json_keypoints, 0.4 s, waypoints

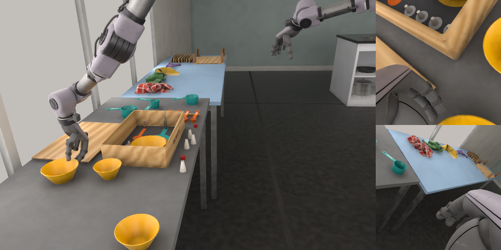R 311 -368 340, 0 0 -100, 100 0 0, 96, tips 15 -12 123, 26 105 124, 5 106 125, -16 106 122, -40 102 103. L 261 603 54, -33 41 -85, -54 66 53, 26, tips 15 -26 125, 22 -67 125, 5 -67 125, -11 -40 66, -27 -38 60. Base. Camera -799 551 573, 86 -34 -38, -38 -92 -4
{"right": {"points": [311.2, -368.1, 460.4, 253.4, -368.1, 340.4, 369.4, -368.2, 340.5], "thumb": [15.0, -12.0, 123.1], "index": [25.9, 105.4, 124.4], "middle": [5.0, 106.3, 125.3], "ring": [-16.1, 106.2, 121.7], "little": [-39.7, 102.0, 103.2]}, "left": {"points": [300.9, 554.3, 156.1, 248.5, 618.2, 66.2, 273.2, 587.9, 42.0], "thumb": [14.9, -26.2, 124.6], "index": [22.3, -67.0, 124.9], "middle": [5.0, -67.3, 125.5], "ring": [-11.3, -40.0, 66.3], "little": [-27.1, -37.7, 59.7]}, "base": [0.0, 0.0, 0.000]}

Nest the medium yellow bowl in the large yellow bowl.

{"right": {"points": [311.2, -368.0, 460.4, 253.3, -368.1, 340.4, 369.3, -368.0, 340.5]}, "left": {"points": [300.8, 553.7, 155.3, 249.7, 616.4, 64.3, 272.0, 589.1, 42.4], "thumb": [14.9, -31.2, 124.6], "index": [22.3, -65.0, 125.5], "middle": [5.0, -63.8, 125.5], "ring": [-11.3, -39.9, 66.7], "little": [-27.1, -37.7, 60.1]}, "base": [-0.1, 0.0, 0.000]}
